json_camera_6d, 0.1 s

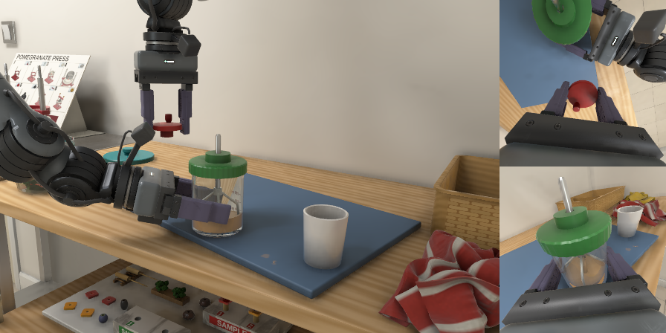R -50 57 661, 95 20 24, 19 25 -95, 79. L -140 -67 716, -3 97 24, -92 7 -39, 50. Base. Camera 275, 3 -97 -25
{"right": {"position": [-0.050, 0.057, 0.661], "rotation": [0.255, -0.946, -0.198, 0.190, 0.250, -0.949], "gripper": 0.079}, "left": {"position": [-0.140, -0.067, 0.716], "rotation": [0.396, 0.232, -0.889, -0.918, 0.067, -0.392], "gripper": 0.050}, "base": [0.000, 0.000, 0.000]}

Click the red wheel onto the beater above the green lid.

{"right": {"position": [-0.050, 0.057, 0.661], "rotation": [0.256, -0.946, -0.197, 0.192, 0.250, -0.949], "gripper": 0.062}, "left": {"position": [-0.129, -0.106, 0.698], "rotation": [0.396, 0.240, -0.887, -0.918, 0.070, -0.391], "gripper": 0.033}, "base": [0.000, 0.000, 0.000]}
